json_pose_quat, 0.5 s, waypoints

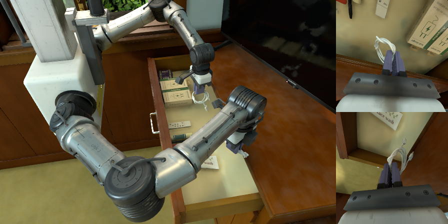R 525 -373 222, 0 -1 -100, 84 54 -1, 5. L 502 -21 147, 0 1 -100, -22 98 1, 6. Base. Camera 294 -758 802, 7 69 -72, 99 -13 -3
{"right": {"position": [0.525, -0.373, 0.222], "rotation": [0.001, 0.480, 0.877, -0.004], "gripper": 0.005}, "left": {"position": [0.502, -0.021, 0.147], "rotation": [0.000, -0.109, 0.994, 0.003], "gripper": 0.006}, "base": [0.000, 0.000, 0.000]}

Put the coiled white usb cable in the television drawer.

{"right": {"position": [0.498, -0.383, 0.135], "rotation": [0.001, 0.653, 0.757, -0.002], "gripper": 0.000}, "left": {"position": [0.498, -0.015, 0.074], "rotation": [0.000, -0.130, 0.991, 0.000], "gripper": 0.000}}
